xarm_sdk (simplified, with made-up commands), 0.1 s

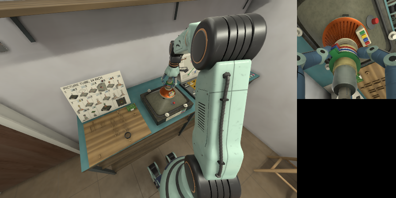R 455 -214 249, 0 0 -100, -51 86 0, 44, tips 0 -32 146, 24 14 145, -26 16 146. Base. Camera 42 175 739, 56 -29 -77, -46 -89 0
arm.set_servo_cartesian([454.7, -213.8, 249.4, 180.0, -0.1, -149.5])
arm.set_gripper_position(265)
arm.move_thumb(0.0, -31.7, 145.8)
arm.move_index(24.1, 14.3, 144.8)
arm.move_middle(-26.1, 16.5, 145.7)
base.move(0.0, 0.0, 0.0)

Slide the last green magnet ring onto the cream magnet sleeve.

arm.set_servo_cartesian([455.6, -214.3, 263.4, 180.0, -0.1, -149.5])
arm.set_gripper_position(296)
arm.move_thumb(0.0, -32.4, 146.7)
arm.move_index(28.7, 17.0, 146.5)
arm.move_middle(-28.8, 15.4, 146.4)
